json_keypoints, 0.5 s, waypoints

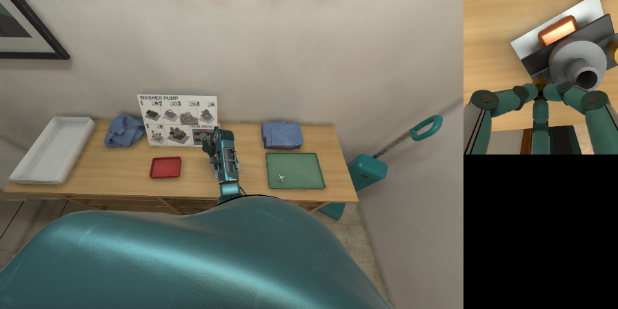R 442 282 117, 0 0 -100, -23 -97 0, 9, tips 0 -13 152, 11 6 152, -11 6 152. Base. Camera 87 26 886, 46 21 -86, 41 -91 0
{"arm": {"points": [442.1, 282.4, 236.7, 445.7, 296.6, 116.7, 438.9, 268.1, 116.7], "thumb": [0.0, -13.3, 152.3], "index": [11.0, 6.4, 151.6], "middle": [-11.0, 6.4, 151.6]}, "base": [0.0, 0.0, 0.000]}

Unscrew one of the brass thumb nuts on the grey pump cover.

{"arm": {"points": [442.6, 281.5, 228.5, 430.8, 291.3, 108.5, 454.4, 271.9, 108.5], "index": [11.9, 7.3, 153.4], "middle": [-11.8, 7.4, 152.9]}}
